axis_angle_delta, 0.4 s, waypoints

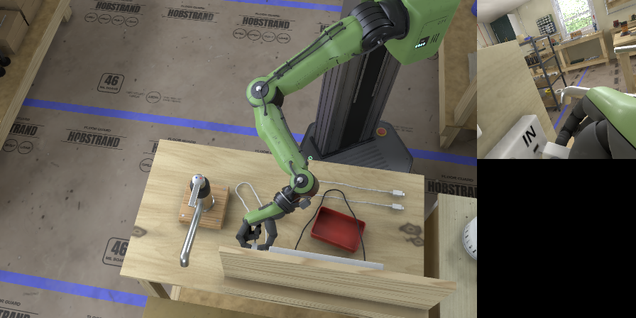R 465 -674 134, 69 -46 -57, -48 -87 12, 5, tips 18 32 107, 18 59 108, 6 46 63, -11 43 55. Base. Camera 856 -816 1393, -46 14 -88, 36 93 -4

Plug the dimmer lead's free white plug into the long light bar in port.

position: 0.4 -0.2 0.0; rotation: 0.86 0.33 0.40 0.1; gripper: 0.0; thumb: 0.0 0.6 -0.3; index: 0.1 -0.7 -0.4; middle: 0.0 0.0 0.0; ring: 0.0 0.0 0.0
base: 0.0 0.0 0.0
